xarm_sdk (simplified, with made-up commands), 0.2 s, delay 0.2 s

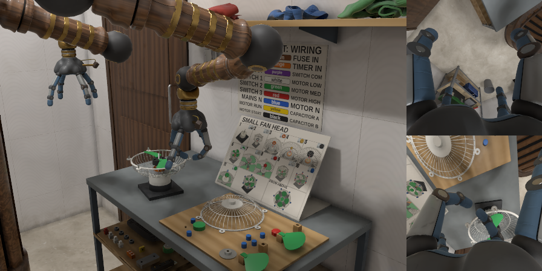R 603 -84 175, -4 -4 -100, -23 97 -4, 18, tips 0 -19 163, 146 0 158, 0 19 163, -146 0 158. L 561 561 324, 0 0 -100, 0 -100 0, 195, tips 0 110 179, 110 0 179, 0 -110 179, -110 0 179. Base. Camera -330 -930 634, 73 62 -28, 64 -77 -1
right.set_servo_cartesian([602.7, -84.3, 175.1, -178.0, -2.6, -166.9])
right.set_gripper_position(79)
right.move_thumb(0.0, -19.0, 163.3)
right.move_index(145.7, -0.3, 157.9)
right.move_middle(0.4, 18.8, 163.0)
right.move_ring(-145.7, 0.1, 157.8)
left.set_servo_cartesian([561.3, 560.8, 324.2, 179.9, 0.1, 0.0])
left.set_gripper_position(850)
left.move_thumb(0.0, 109.8, 178.8)
left.move_index(109.7, 0.0, 178.8)
left.move_middle(0.0, -109.8, 178.8)
left.move_ring(-109.8, 0.0, 178.8)
base.move(0.0, 0.0, 0.0)

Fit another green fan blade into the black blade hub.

right.set_servo_cartesian([593.5, -195.7, 144.4, -180.4, -1.3, -199.5])
right.set_gripper_position(80)
right.move_thumb(0.0, -19.1, 163.3)
right.move_index(144.9, -0.4, 158.7)
right.move_middle(0.3, 19.6, 163.4)
right.move_ring(-146.5, 0.1, 157.0)
left.set_servo_cartesian([561.3, 560.3, 324.5, 180.0, 0.1, 0.0])
base.move(-0.1, 0.0, 0.0)
